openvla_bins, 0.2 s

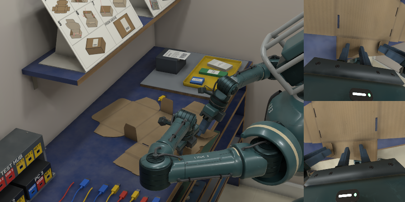R 187 115 1728, -42 82 39, 50 -16 85, 30. L 114 170 1647, 3 52 86, 66 -65 37, 30. Base. Camera 1851, -4 -85 -52

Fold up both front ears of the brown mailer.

129 117 123 127 129 127 77 126 118 121 126 129 126 77 128 128 128
